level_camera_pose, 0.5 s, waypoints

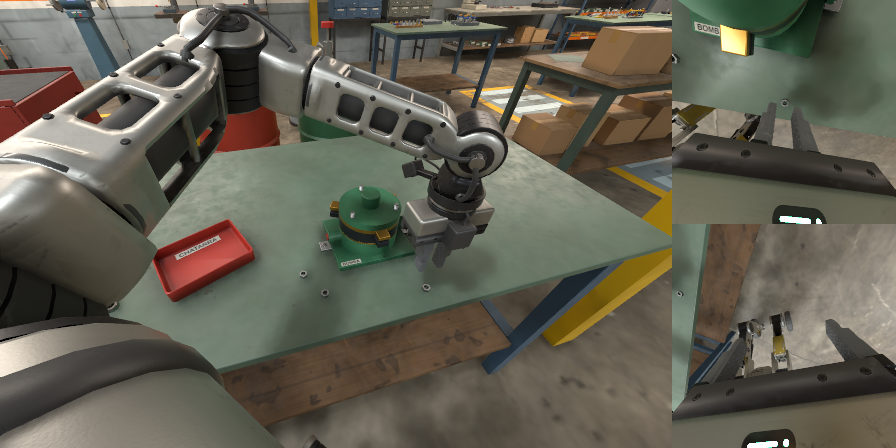R 347 205 46, 0 100 0, 83 0 -56, 110. L 157 352 287, 0 100 0, 97 0 24, 22. Base. Head 34 43. Camera 1272, 0 68 73, 100 0 0
R587551262500600500583500444110 L539588322500600500597500524022 B500500500 E500500

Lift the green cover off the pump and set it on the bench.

L527569338500600500597500524055
